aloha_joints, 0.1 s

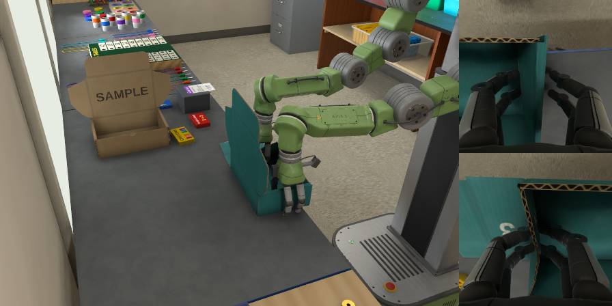R joints -8 12 44 40 32 -106 -49, 618 -128 778, 16 0 -99, 0 100 0, 0, tips 19 -3 143, 18 11 142, -18 7 142, -18 -8 142. L joints -12 26 35 31 33 -113 -45, 617 104 781, 1 7 -100, 6 100 7, 48, tips 19 30 146, 18 -34 147, -18 -33 147, -18 31 146. Torso joints 671. Base. Camera 1080 884 1534, -29 -79 -55, -94 35 0
[-0.203, 0.458, 0.611, 0.538, 0.580, -1.970, -0.789, 0.38, 0.019, 0.030, 0.146, 0.018, -0.034, 0.147, -0.018, -0.033, 0.147, -0.018, 0.031, 0.146, -0.138, 0.214, 0.769, 0.697, 0.564, -1.845, -0.852, 0.00, 0.019, -0.003, 0.143, 0.018, 0.011, 0.142, -0.018, 0.007, 0.142, -0.018, -0.008, 0.142, 0.671, 0.000, 0.000, 0.000]

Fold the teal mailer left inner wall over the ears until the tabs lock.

[-0.194, 0.376, 0.687, 0.605, 0.609, -1.975, -0.794, 0.36, 0.019, 0.030, 0.146, 0.018, -0.032, 0.147, -0.018, -0.030, 0.146, -0.018, 0.031, 0.147, -0.139, 0.217, 0.754, 0.694, 0.555, -1.826, -0.857, 0.00, 0.020, 0.012, 0.134, 0.018, -0.006, 0.135, -0.018, -0.004, 0.137, -0.018, 0.005, 0.137, 0.671, 0.000, 0.000, 0.000]
